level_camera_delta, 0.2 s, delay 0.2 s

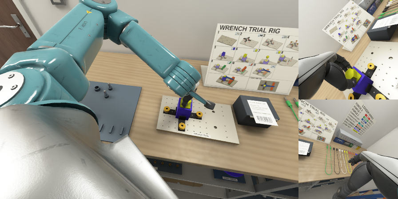R 549 174 21, 0 100 1, 76 -1 64, 96, tips 15 -12 123, 21 106 124, 4 106 125. L 146 408 342, 2 100 4, -49 5 -87, 29, tips 15 -25 124, 24 -69 125, 6 -69 125. Base. Head 50 50. Camera 518, 0 76 65, 100 0 0

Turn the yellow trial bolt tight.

R500500500500500500500t500500500m500500500 L499500499499588500485t502477493i499514497m500511496 B500500500 E499500
